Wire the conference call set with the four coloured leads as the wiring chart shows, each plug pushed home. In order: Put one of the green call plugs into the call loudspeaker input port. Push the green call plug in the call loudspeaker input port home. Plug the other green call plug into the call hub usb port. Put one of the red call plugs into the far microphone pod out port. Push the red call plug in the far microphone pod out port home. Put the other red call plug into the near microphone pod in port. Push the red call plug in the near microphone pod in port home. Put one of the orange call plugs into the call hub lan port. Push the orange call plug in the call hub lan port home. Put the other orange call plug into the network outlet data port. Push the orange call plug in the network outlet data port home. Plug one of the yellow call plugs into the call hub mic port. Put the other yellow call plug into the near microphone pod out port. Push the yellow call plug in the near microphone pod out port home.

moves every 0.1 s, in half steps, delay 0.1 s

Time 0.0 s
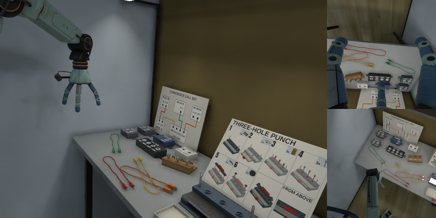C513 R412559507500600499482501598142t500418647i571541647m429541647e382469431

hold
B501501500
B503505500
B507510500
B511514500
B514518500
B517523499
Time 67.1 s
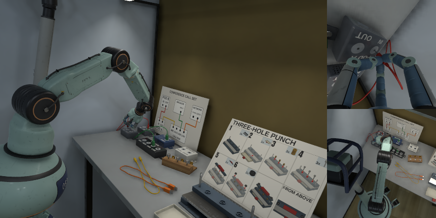C513 R449612619455569556453428551001t500494641i510503643m490502643e444511529

hold
hold
R499504504
R498510506
R498512503
R500510500m518497489
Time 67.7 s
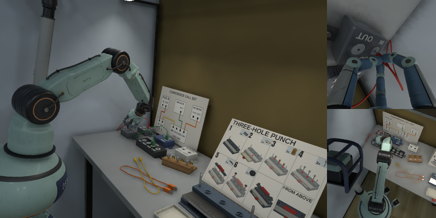C513 R449613620455569556453428551001t500494641i510503643m490503643e444512530

hold
R500504500m518496489
hold
hold
R500508500
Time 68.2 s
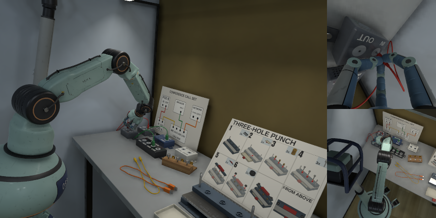C513 R449614620455569556453428551001t500495641i510503643m490504643e444512530

R499514502
hold
R499508502
Rm518495489
hold
Rt500503498i487496492m514496492
R500502500t500501499i495498498m505499498
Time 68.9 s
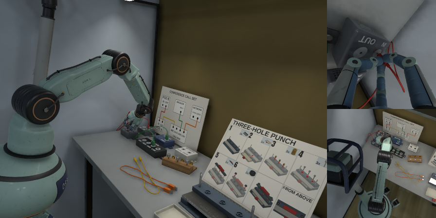C513 R449615620455569557453428551001t500496641i510504643m490504643e444513530

R500500500t500501500i499500500m501500500
R500500500t500501500i499500500m501500500
Rt500501500m501500500
R500500500
hold
R500498500m502499499
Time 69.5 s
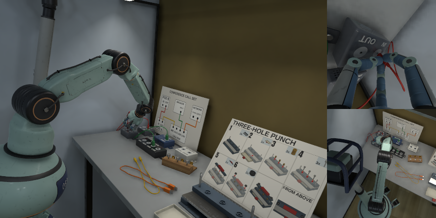C513 R449615620455569556453428551003t500495642i511505644m489505644e444513530

R499488502i498499499
R498478503
R496482502i498499499m503499498
Rt500498500i499500500m502500499
Rt500494503i501502502m499502502
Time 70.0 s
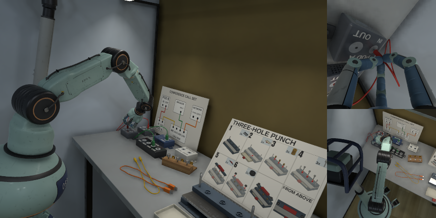C513 R449612621455569556453428551002t500495642i510504644m490504644e443511529

Rt500492504i502503502m497503502
Rt500496505i499501503m500501503
R499502504t500500503m502500502
R499502509t500503501i497498501m503499501
Rt500502499i496498498m503499498
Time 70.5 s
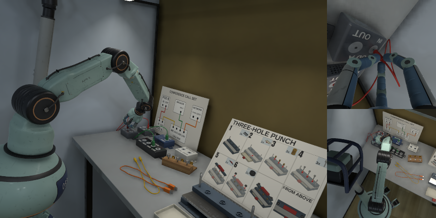C513 R449612621455569556453428551008t500489647i511506647m489506647e443512530

Rt500504497i493496495m506496495
R500504500m506497496
R502504497i495497497
R502504497t500504498i494497497
hold
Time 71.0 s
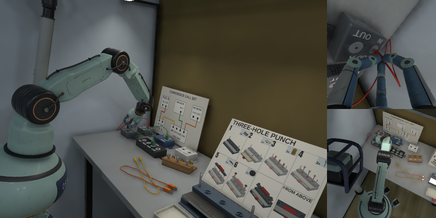C513 R449612621455569556453428551004t500491645i509506646m491505645e443512530

Ri494496497
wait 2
R500506500
R500510500
R501514498
R501516498
R500516500
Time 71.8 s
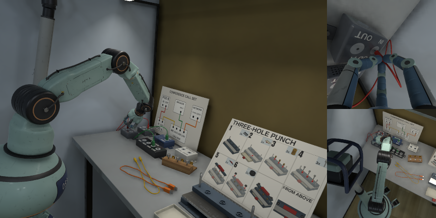C513 R449613621455569557453428551004t500493644i509507646m490506645e444512530

R499518502
Rm506495497
hold
hold
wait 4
R499518502
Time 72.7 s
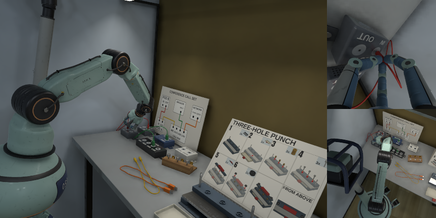C513 R449614620455568557453427550005t500494644i509509646m490508646e444513530

R499520502
hold
hold
R500502503500500500500
hold
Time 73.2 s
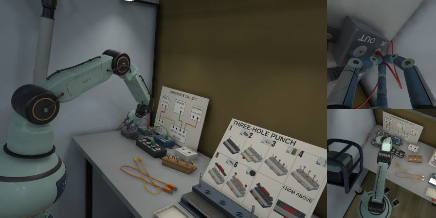C513 R449614620454568557454427550004t500494644i509507646m490506645e444513530

hold
Rm505497498
Ri494496497
Ri495496497m505498498
R500504500i498498499m502499499
R500502500t500499500i501500500m499500500
Rt500497500i502501500m498501500
Rt500495500i504502500m496502500
R500500500t500495500i504502500m496502500
Rm497502500
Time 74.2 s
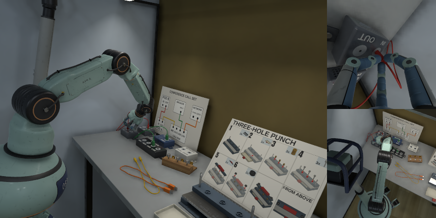C513 R449614620454568557453427550010t500490644i512508646m488507646e444513530

Rt500496501i503501500
R509484491t500493502i504502501m496502501
R518460478500502497500t500493502i504501500m496502501
R526436464495502489500
R530422455490498483500t500497501
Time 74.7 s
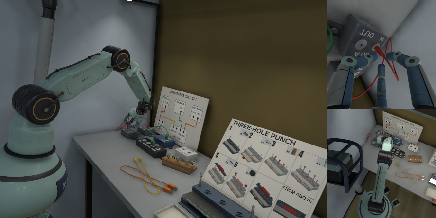C513 R452608617456570557453428551022t500481646i517510646m483509646e444509528

R531438436480496480500i501500500m499501500
R532466415471496482500
R530492406467496481500
R528504407465498480500
R527508408465498477500
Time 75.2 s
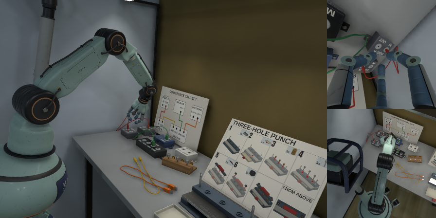C513 R461598593471589536439454564025t500479646i518510646m482511646e440490515

R525510414466496478500
R524510419468496477500
R523510420467494474500
R522508422467494474500
R522510422469494475500
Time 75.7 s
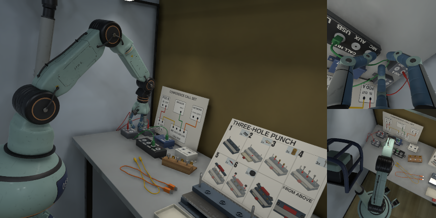C513 R468601572489599511430484570026t500479646i518510646m482511646e437484511

R523510420470492473500
R522510422471492472500
R521510419472492470500
R522510418472490470500
R525512414472488470500
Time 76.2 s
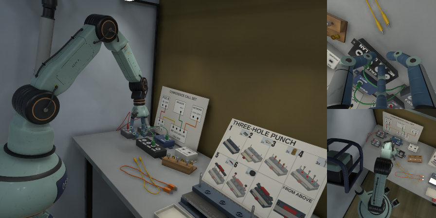C513 R475603549514598485426520564026t500479646i518510646m482511646e433480508

R524512411474486471500
R526512405475486472500
R527514397477484474500
R530514393480486476500
R530514393484488478500
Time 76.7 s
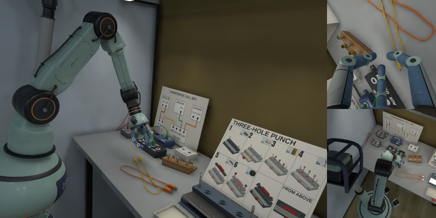C513 R482606523540586469427550546026t500479646i518510646m482511646e433478504

R531514392488490482500
R530514393492494484500
R531514392495498487500
R533514393498502489500
R533518393501506491500
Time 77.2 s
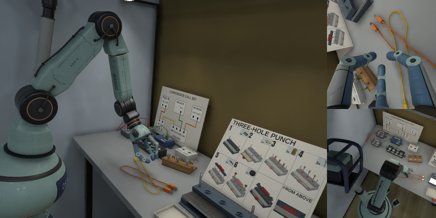C513 R491609494554577466433563538026t500479646i518510646m482511646e439478497

R532528400502508494500
R529538422500508497500
R522542456
R513532482
R505514494500500500500
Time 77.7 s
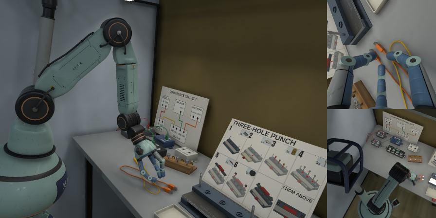C513 R499618474554576464437565542026t500479646i518510646m482511646e451484488

hold
hold
R506502495
R515506486
R522510479500502500500
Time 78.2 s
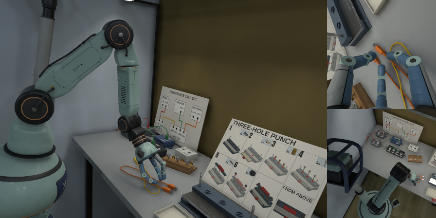C513 R500619473554576464437565542026t500479646i518510646m482511646e454486487

R525512476
R522522479
R516528484
R507526493
R503520500500500500500
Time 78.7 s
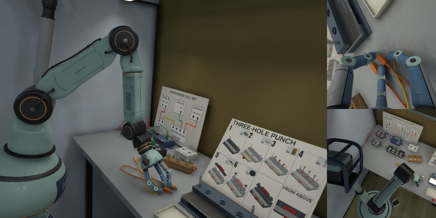C513 R505625468554576464437565543026t500479646i518510646m482511646e458491485

R500512500
hold
Ri500504502m499504502
hold
Ri501505502m499505502
R501504498i501506502m499506502
R501502498i501507502
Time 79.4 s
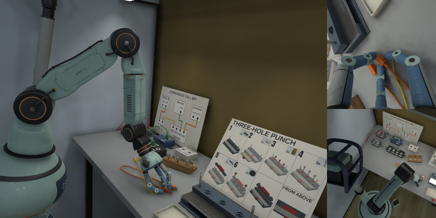C513 R505626468554576464437565543023t500479646i517507646m482508646e460493485

Rm499507502
Ri501507502
Ri502507502
Rm498507502
Rt500502500i491496500m508496500
Ri490496499m510496499
hold
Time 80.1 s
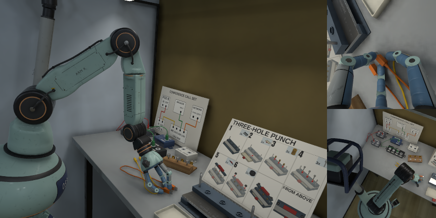C513 R505626468554576464437565543019t500480646i515507647m485508647e460492485

Ri497500500m503500500
Ri497502500m503503501
hold
Ri497502500m502503501
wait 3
R502498501
R502494501
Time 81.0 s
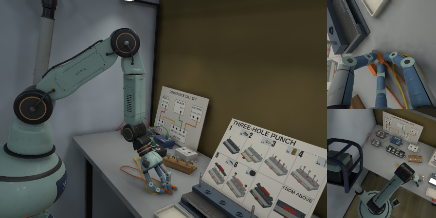C513 R505626468554576464437565543015t500481646i512506648m488506648e460492485

R500488500i495499498m503501499
R498484499i494497498m506498498
R500478500i493496498m508496498
R500474500i492497498m508496498
R500482500m509496498
